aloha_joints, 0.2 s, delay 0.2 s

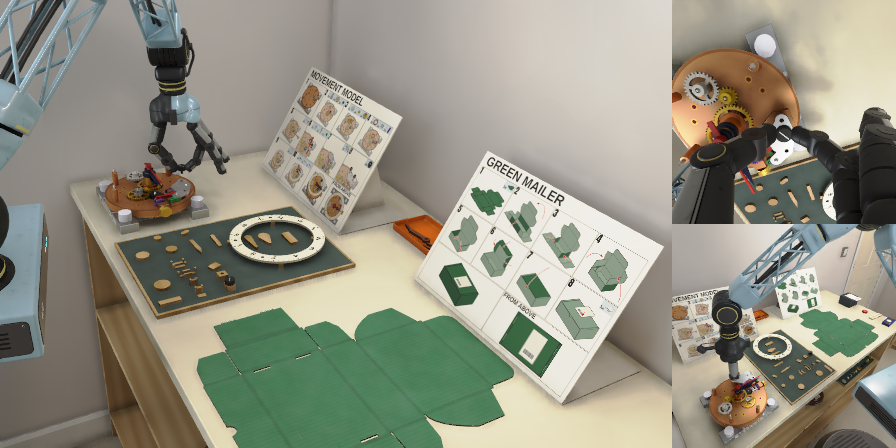R joints -35 39 28 99 -27 47 87, 458 566 107, 4 0 -100, 98 -18 4, 14, tips 0 -20 176, 30 102 174, 0 18 177, -30 95 177. Torso joints 523. Base. Camera 290 -1028 804, 29 83 -47, 95 -31 5
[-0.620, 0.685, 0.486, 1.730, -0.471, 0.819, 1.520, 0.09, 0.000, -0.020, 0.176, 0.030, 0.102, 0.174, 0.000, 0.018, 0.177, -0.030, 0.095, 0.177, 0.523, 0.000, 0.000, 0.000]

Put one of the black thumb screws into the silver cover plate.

[-0.624, 0.692, 0.481, 1.733, -0.475, 0.803, 1.524, 0.00, 0.000, -0.009, 0.172, 0.030, 0.108, 0.170, 0.000, 0.003, 0.172, -0.030, 0.095, 0.177, 0.523, 0.000, 0.000, 0.000]
